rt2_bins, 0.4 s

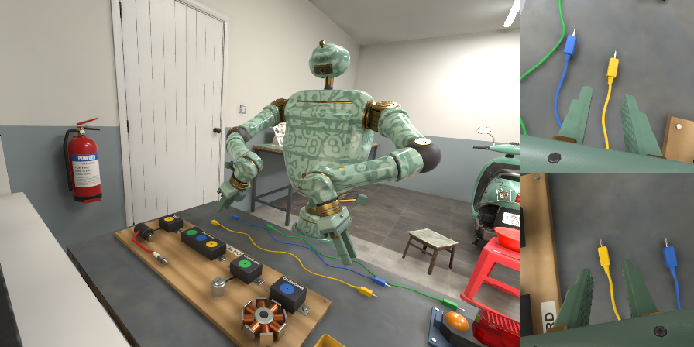R 518 -142 82, 3 -53 -85, -100 -5 0, 31. L 496 319 79, -3 52 -85, 100 4 -1, 31. Base. Camera 1084 470 423, -76 -60 -24, -63 77 7

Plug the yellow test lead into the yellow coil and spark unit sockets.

0 128 128 121 128 128 128 183 128 128 122 128 128 128 183 128 128 128
